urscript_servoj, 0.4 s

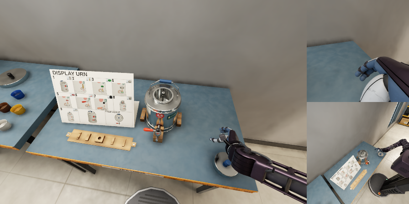R joints 30 69 -75 124 -7 -58 144, 431 -237 107, 42 42 -80, 71 -71 0, 59, tips 13 3 104, 20 75 105, 5 75 105, -8 33 55, -18 33 50. Torso joints 760. Base. Camera 126 10 675, 62 10 -78, 15 -99 0
servoj([0.5220, 1.2088, -1.3044, 2.1575, -0.1270, -1.0197, 2.5156])
rq_move(67)
set_thumb([0.013, 0.003, 0.104])
set_index([0.020, 0.075, 0.105])
set_middle([0.005, 0.075, 0.105])
set_ring([-0.008, 0.033, 0.055])
set_little([-0.018, 0.033, 0.050])
set_torso([0.760])
set_base([0.000, 0.000, 0.0000])

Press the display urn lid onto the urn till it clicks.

servoj([0.5256, 1.2024, -1.3046, 2.1567, -0.1230, -1.0260, 2.5099])
rq_move(66)
set_little([-0.018, 0.033, 0.049])
set_base([-0.086, -0.054, 0.0022])
